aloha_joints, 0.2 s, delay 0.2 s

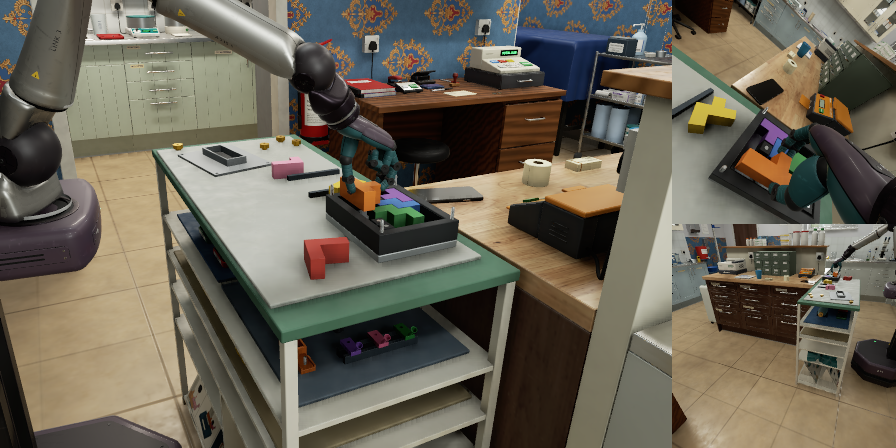R joints 26 28 6 90 27 31 -47, 614 -148 959, 0 0 -100, 99 10 0, 41, tips 15 19 124, 24 75 125, 6 75 125, -10 43 56, -22 41 51. Torso joints 609. Base. Camera 236 -1030 1294, 32 86 -40, 94 -34 2
[0.449, 0.496, 0.098, 1.569, 0.469, 0.544, -0.817, 0.43, 0.015, 0.019, 0.124, 0.024, 0.075, 0.125, 0.006, 0.075, 0.125, -0.010, 0.043, 0.056, -0.022, 0.041, 0.051, 0.609, 0.000, 0.000, 0.000]

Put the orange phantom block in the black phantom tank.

[0.462, 0.505, 0.117, 1.578, 0.486, 0.529, -0.842, 0.27, 0.018, 0.048, 0.116, 0.022, 0.060, 0.122, 0.005, 0.060, 0.120, -0.011, 0.043, 0.056, -0.021, 0.041, 0.051, 0.609, 0.000, 0.000, 0.000]
